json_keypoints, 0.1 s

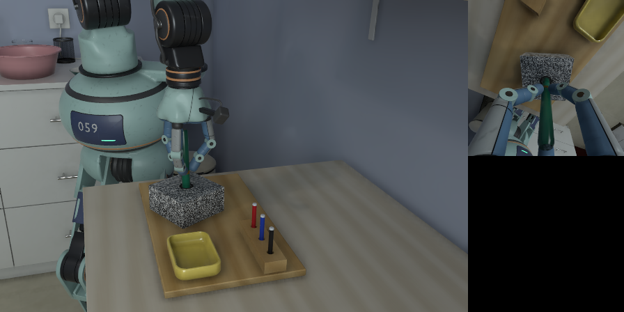R 371 332 104, 0 0 -100, 48 -87 0, 10, tips 0 -13 146, 11 6 146, -11 7 146. Base. Camera 1126 563 446, -91 -17 -38, -19 98 2
{"arm": {"points": [371.2, 331.6, 224.2, 363.7, 345.1, 104.2, 378.3, 318.7, 104.1], "thumb": [0.0, -13.2, 145.7], "index": [11.0, 6.4, 146.0], "middle": [-11.3, 6.9, 145.5]}, "base": [0.0, 0.0, 0.000]}

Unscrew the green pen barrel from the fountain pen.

{"arm": {"points": [371.1, 331.6, 223.9, 366.1, 340.6, 103.9, 375.8, 323.1, 103.9], "thumb": [1.0, -7.0, 142.7], "index": [0.0, 1.4, 139.9], "middle": [-1.3, 3.0, 141.5]}}
